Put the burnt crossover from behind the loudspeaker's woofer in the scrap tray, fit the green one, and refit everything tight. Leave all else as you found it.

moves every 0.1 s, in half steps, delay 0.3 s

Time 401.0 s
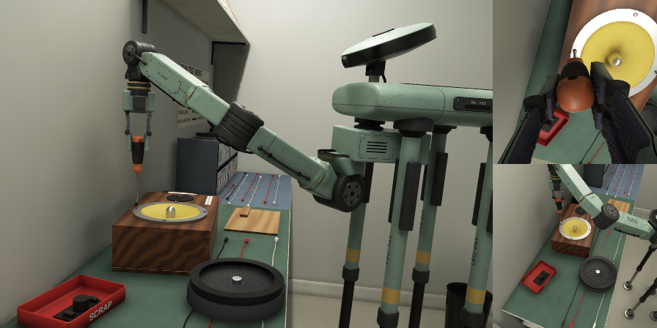C508 R426534538500600500600500507031e497514501

R503504497502618501500
R501504496502618501500e504500493
R501504498500620500500
R501504498500620500500e503498497
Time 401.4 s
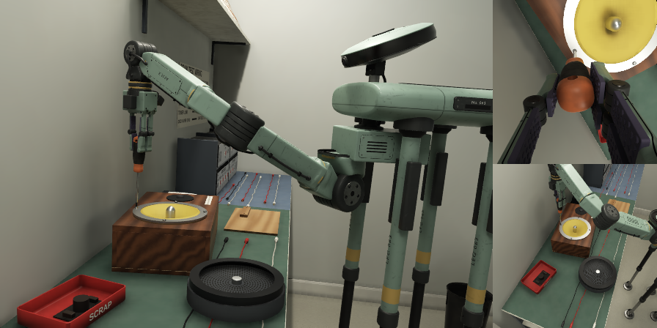C508 R426534538500600500573500432031e497514499

R501504498500612500500
R499504498500572500500e503498497
hold
hold
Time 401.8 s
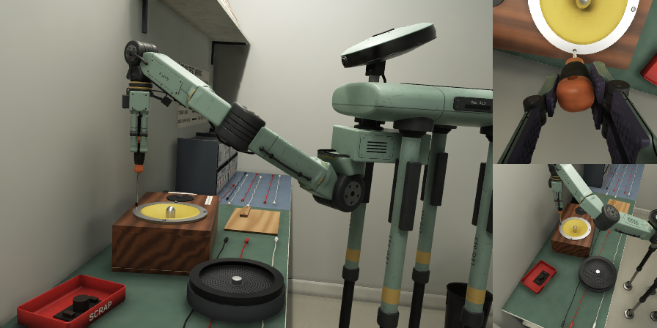C508 R427534537500600500508500400031e497514499

hold
R500496500
R500490500500492500500e505488505
R499490502500454500500e506482508
R501494504500410500500
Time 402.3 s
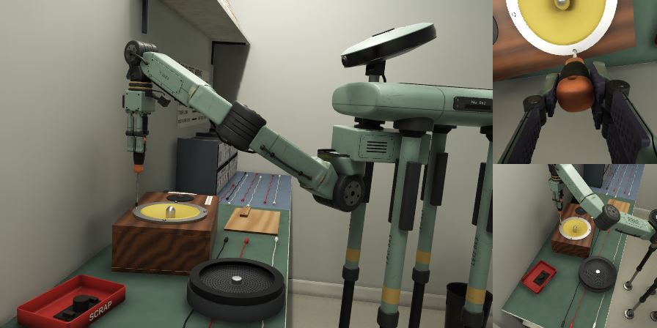C508 R427534537500600500477500403031e498513499

R498498506500386500500
R499500504502380501500
R497498503502378501500
R497498503500376500500
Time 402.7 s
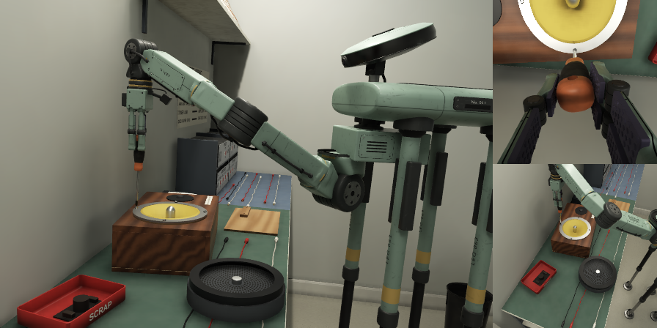C508 R427532537500600500508500400031e499511500

R495500503500376500500
R495500503500378500500
R496500499500378500500
R496500499500378500500
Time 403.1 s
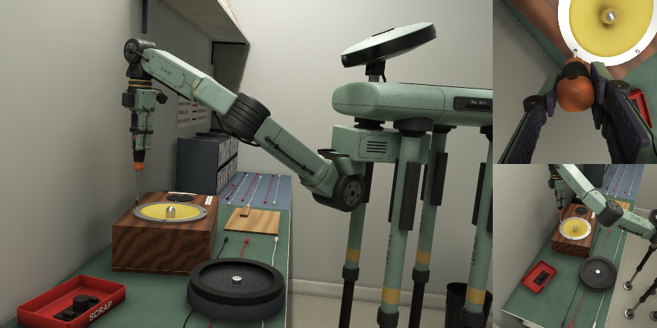C508 R426532538500600500580500440031e500508501

R496500499500380500500e501496504
R497498497500380500500e497502503
R495500497500380500500
R497500497500380500500e499500502
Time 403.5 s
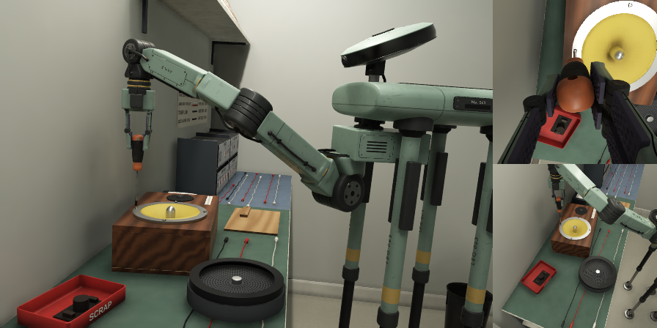C508 R425532538500600500595500533031e501505503

R499500496498380499500e498502499
R500500494500380500500e499504496
R502500494500380500500
R503500497500382500500e501500496
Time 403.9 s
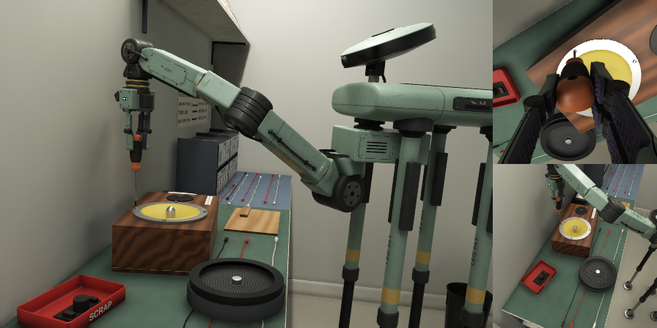C508 R424532538500600500538500593031e501505503

R503498497500380500500e499502496
R503500497500378500500
R503500497500376500500e503500497
R505500497500386500500
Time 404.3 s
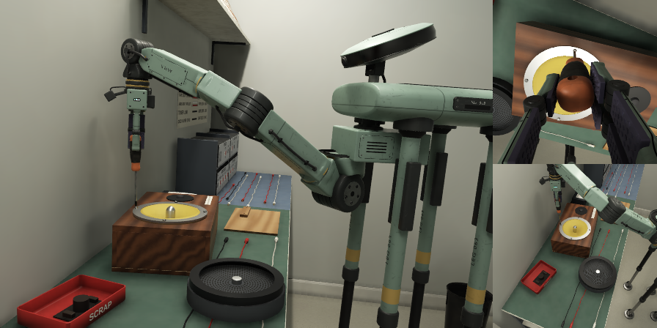C508 R425532537500600500456500590031e501505502

R502508499500428500500e500506494
R501512498500478500500e498508491
R498510501501542498500
R496504501500592500500
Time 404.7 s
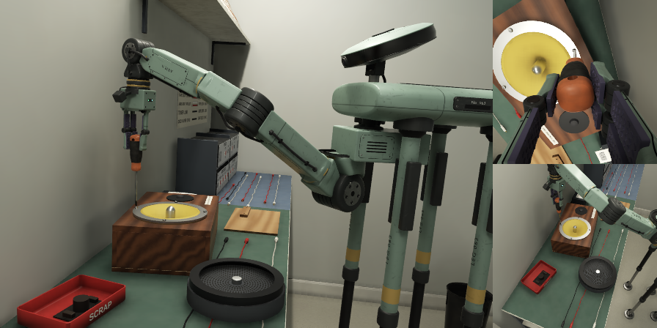C508 R425533536500600500404500529031e502505501

R497504503500616500500
R497504503500622500500
R497504503500624500500
R497504503500626500500
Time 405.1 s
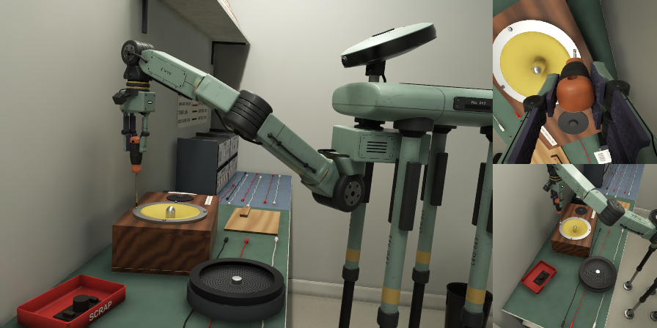C508 R425534536500600500420500560031e500508501

R499504504500624500500
R499504504500626500500
R499504504500624500500
R501504502500624500500
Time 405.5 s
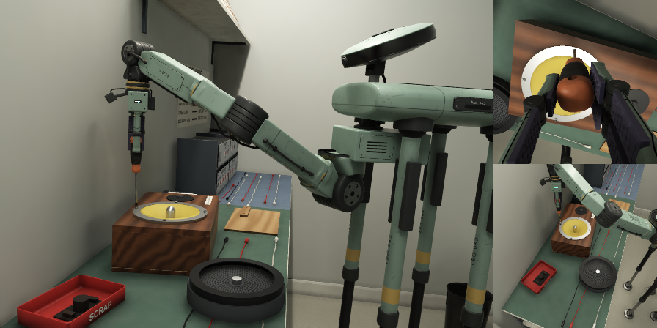C508 R425534537500600500494500600031e498511501

R501504502500624500500
R501504502500624500500e499506496
R502504501500622500500
R502504501500624500500e503500495
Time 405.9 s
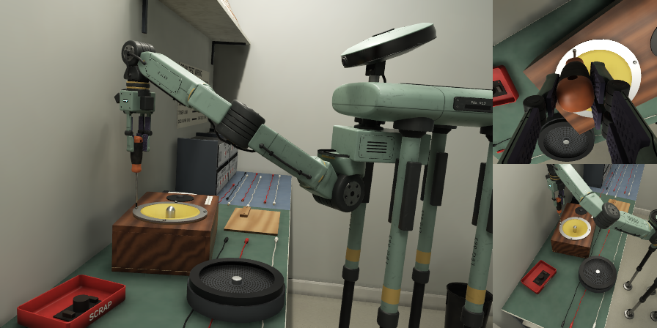C508 R425534538500600500571500570031e497514501

R502504501500622500500
R502504499500624500500e505500495
R502504499499624502500
R502504499502626501500e504502493
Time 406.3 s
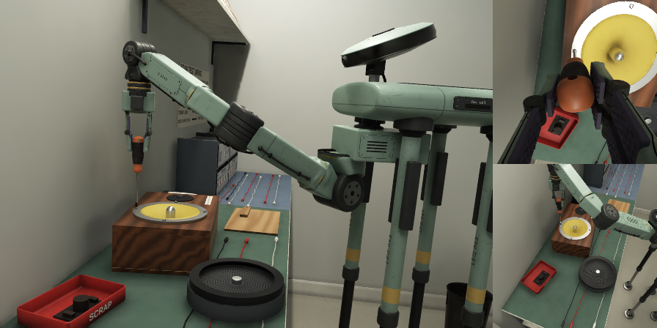C508 R426534538501600500600500492031e496514500

R501504498500622500500e503498495
R501504498500624500500
R501504498500626500500e503500495
R499504498502618501500
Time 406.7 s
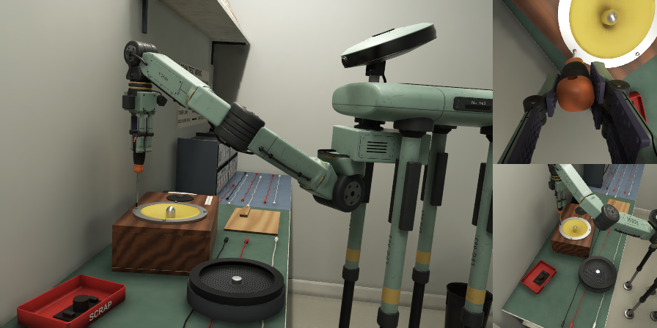C508 R427534538501600500560500420031e497514500

R499504498502576501500
R498504499500532500500
hold
hold
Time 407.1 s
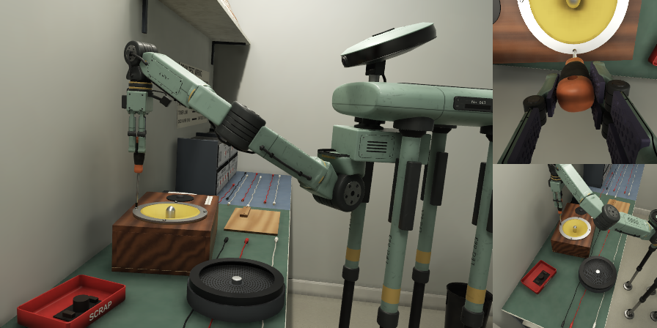C508 R427534537500600500482500402031e497514499

R500496500e508488500
R499490502502494501500e509482505
R501488502500454500500
R501494504500408500500
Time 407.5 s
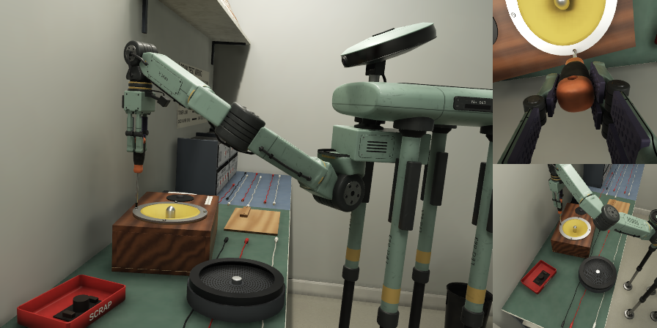C508 R427534537500600500477500403031e497513499

R499498504500384500500
R499500504500382500500
R497500503500378500500
R497500503500376500500
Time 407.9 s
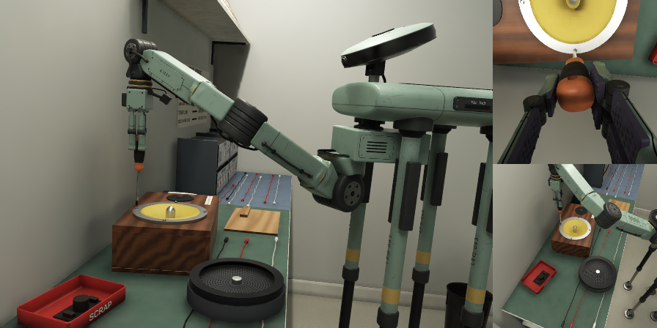C508 R427532537500600500518500402031e499510500

R495500503500376500500
R495500503499378502500
R496498501499380502500
R496500499500378500500
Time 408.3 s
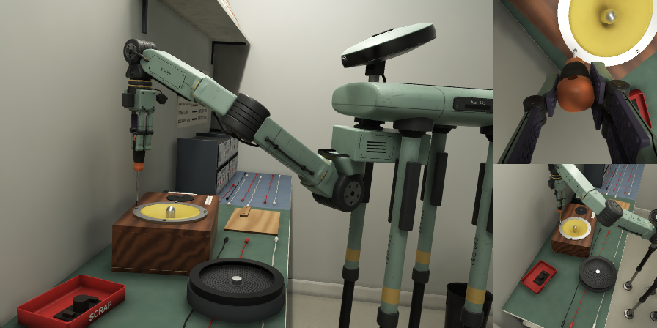C508 R426533538501600500580500440031e500508501

R494498498500378500500e500496506
R496500499500378500500
R497500497500380500500e498502501
R497500495500378500500
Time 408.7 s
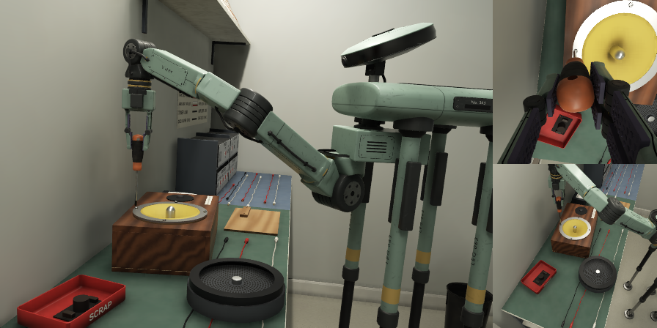C508 R425533538500600500595500532031e501505503

R497500495500380500500e498504499
R500500494500378500500
R502500494500378500500e501504496
R502500494500376500500
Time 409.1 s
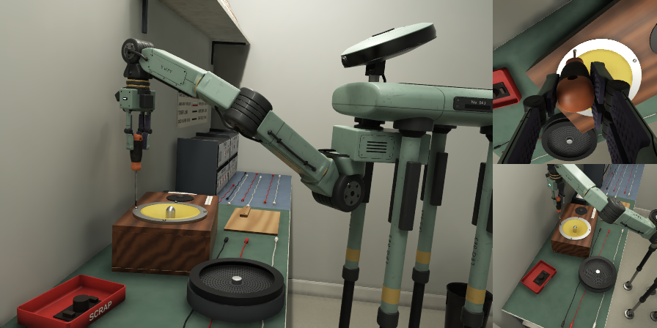C508 R424533537500600500538500592031e501505503

R503500497500380500500e499502496
R503498497500380500500e500502494
R505500497500378500500
R505502497500386500500e503500495
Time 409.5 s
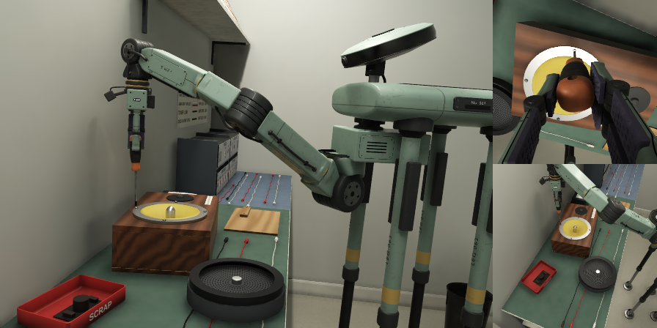C508 R424533536500600500455500589031e502505503

R502506499500426500500
R500512500500478500500
R498510501501542498500
R496504501500590500500
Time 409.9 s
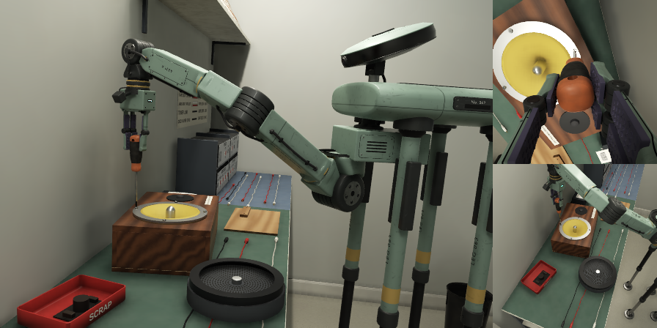C508 R425533536500600500407500536031e502505502

R495504503500618500500
R497504503500624500500
R497504503500622500500
R497504503500622500500
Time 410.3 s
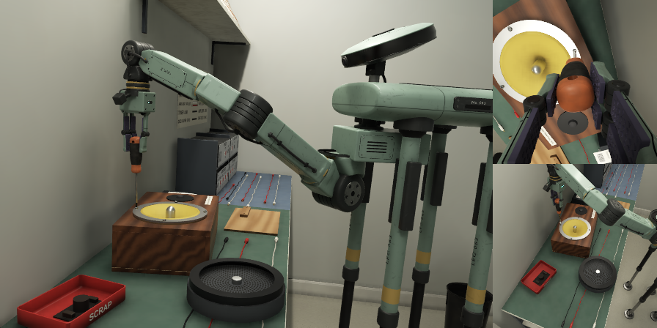C508 R425534536500600500414500551031e501507501

R499504504500624500500
R499504504500622500500
R501504502500622500500
R501504502500622500500
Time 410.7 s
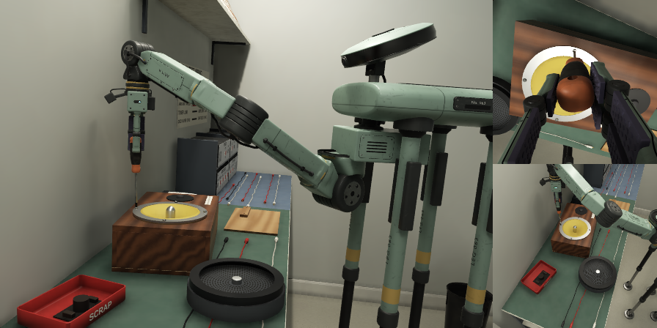C508 R425534537500600500494500600031e498511501

R501504502500622500500
R501504502500622500500
R502504501500624500500e502504494
R502504501500626500500
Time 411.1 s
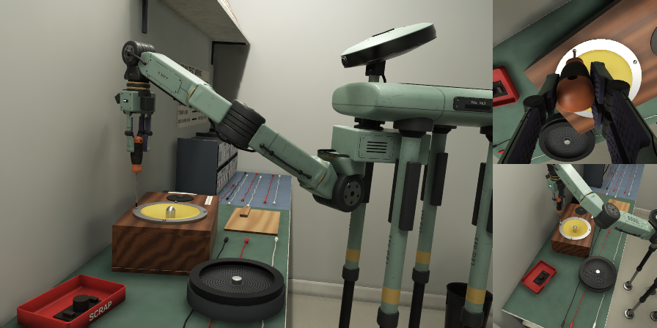C508 R425534538500600500571500570031e497513501

R502504499500624500500e504500493
R502504499500620500500
R502504499500624500500e508500492
R502504499500624500500
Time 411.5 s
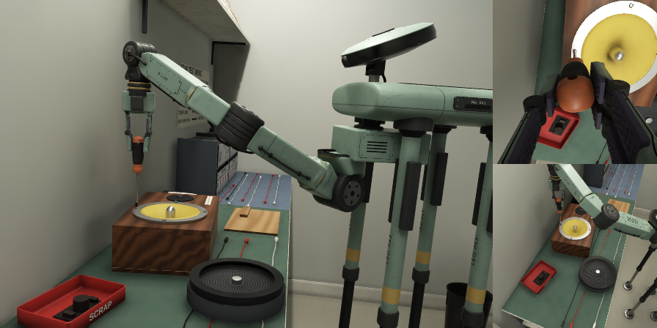C508 R426534538500600500600500492031e496514500

R501504498500624500500e505500495
R501504496500622500500e506498493
R499504496502626501500
R499504496502616501500e502502494
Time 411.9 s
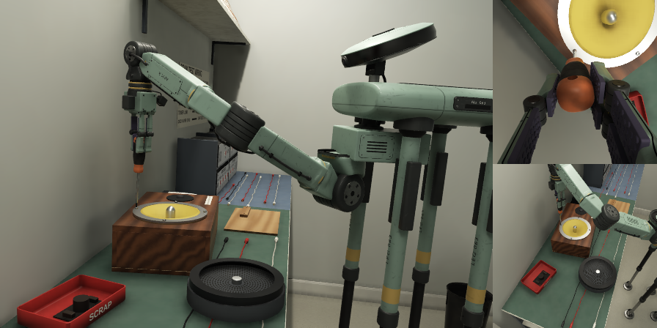C508 R427534538500600500560500420031e497514500

R498504499500574500500
R499504502500532500500
hold
hold
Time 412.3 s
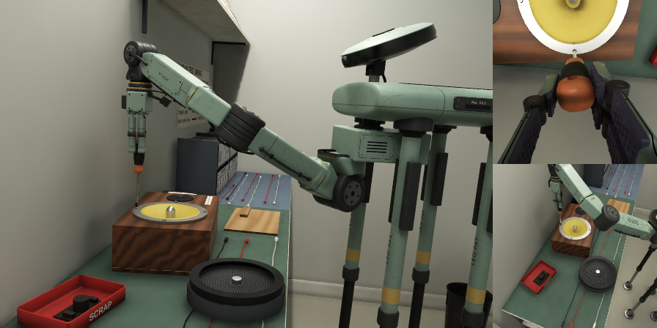C508 R427534537501600500482500402031e497514499

R500496500
R500490500502492501500e505486503
R501488502500454500500e511480505
R501494504500410500500
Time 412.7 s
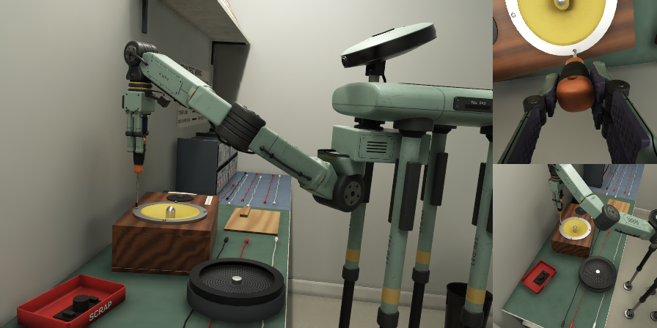C508 R427534537500600500477500403031e497514499

R498498506500384500500
R497500503500380500500
R497500503500378500500
R497500503500382500500
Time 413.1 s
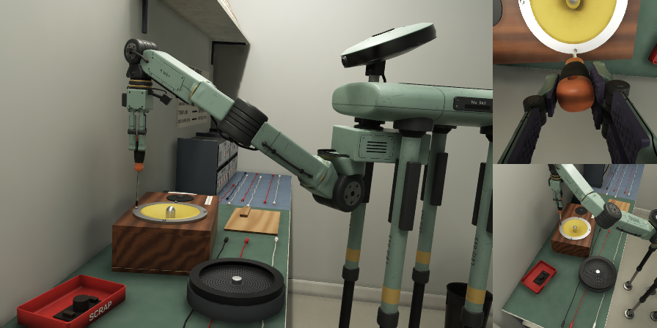C508 R427533538501600500518500402031e499510500

R495500503500380500500
R495500503499378502500
R496498501499380502500
R496500499500378500500
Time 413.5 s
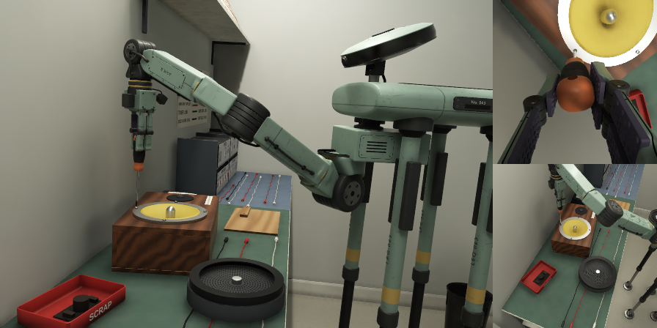C508 R426533538501600500586500449031e500507502

R494500498500378500500e500496506
R495500497500380500500
R497500497500380500500e498502501
R499498496500380500500
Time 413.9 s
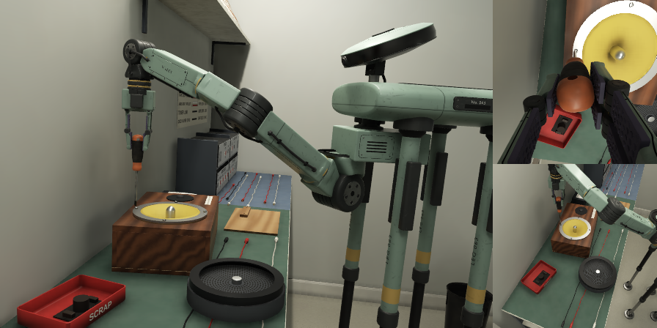C508 R425533538500600500595500532031e501505503

R499500496500380500500e498504499
R500500494500380500500
R500500494500378500500e499504496
R502498494500378500500
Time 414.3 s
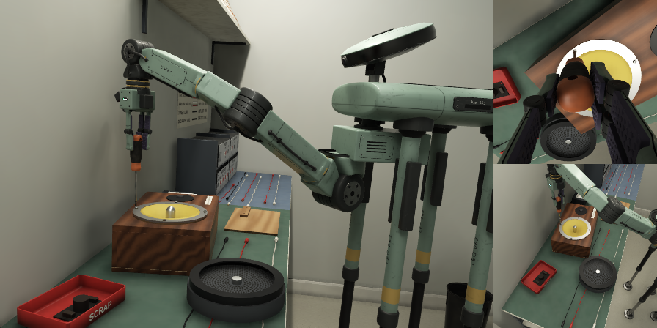C508 R424533538500600500547500588031e501505503

R503500497500382500500e501502496
R505500497500376500500e501502496
R505500497500378500500e500504494
R505500497500386500500
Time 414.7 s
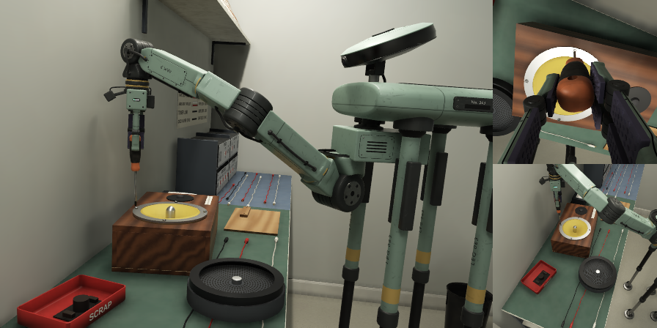C508 R425533536500600500456500590031e502505502

R502506499500426500500e502502494
R500512500500476500500
R498512499501542498500
R496506501500592500500
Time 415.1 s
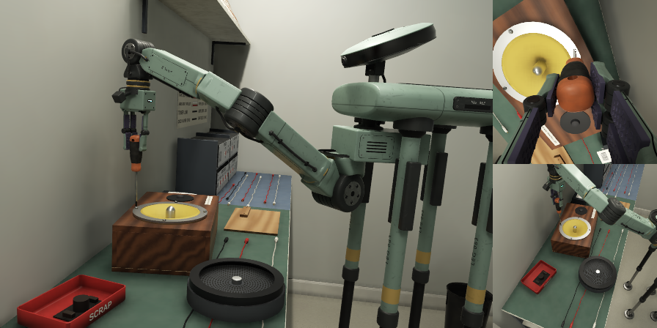C508 R425533536500600500404500529031e502505501

R495504503500618500500
R495504503500624500500
R497504503500622500500
R499504504500622500500
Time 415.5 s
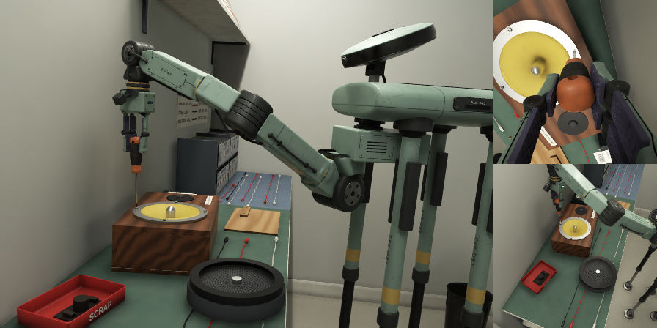C508 R425534536500600500415500552031e501507501

R499504504500620500500
R499504504500622500500
R501504504500624500500
R501504504500624500500
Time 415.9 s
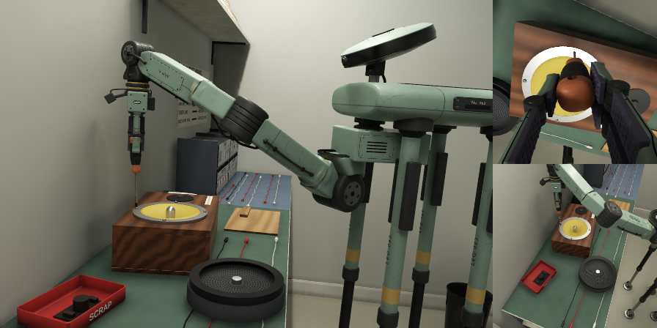C508 R425534537500600500493500600031e498511501

R501504502498624499500
R501504502500622500500
R502504501500624500500e502504494
R502504501500622500500
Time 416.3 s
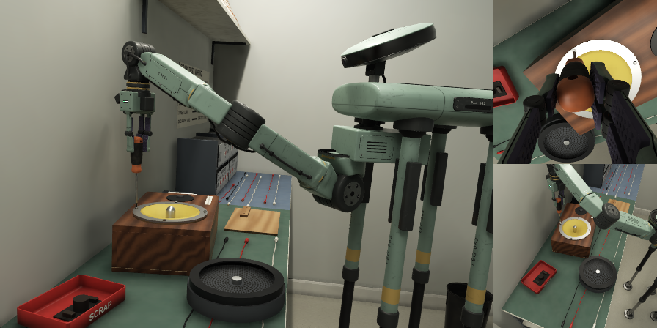C508 R425534538500600500571500570031e496514501

R504504499499626502500e505498491
R504504499499626502500
R502504499500624500500e508498494
R501504498500622500500
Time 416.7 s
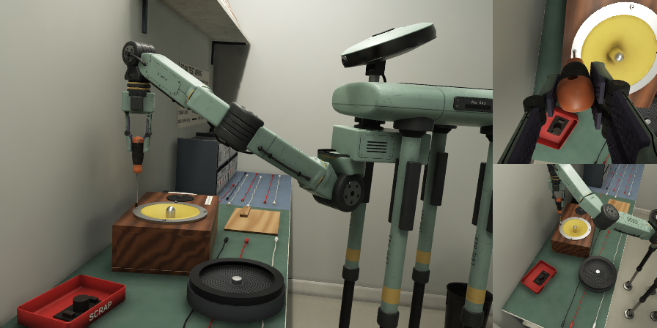C508 R426534538501600500600499493031e496514500

R501504498500622500500e505498495
R501504496502624501500
R499504496502624501500e504500493
R499504498502614501500
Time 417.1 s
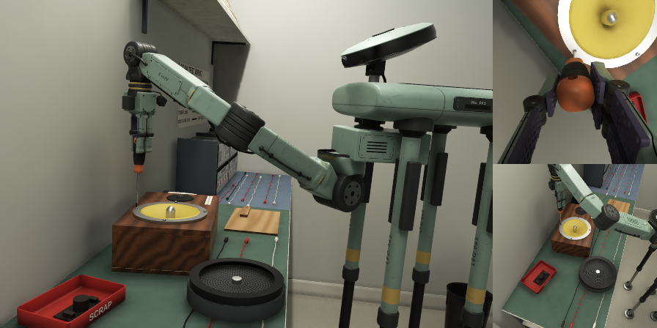C508 R427534538501600500568500427031e497514500

R498504499500576500500
R500504500500532500500
hold
R500504500502502501500
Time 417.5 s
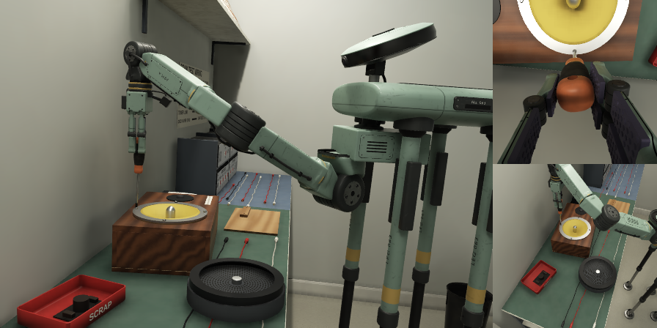C508 R427534537501600500483500401031e497514499

Re505496497
R498496501
R499490502500494500500
R501490504500454500500e507482506
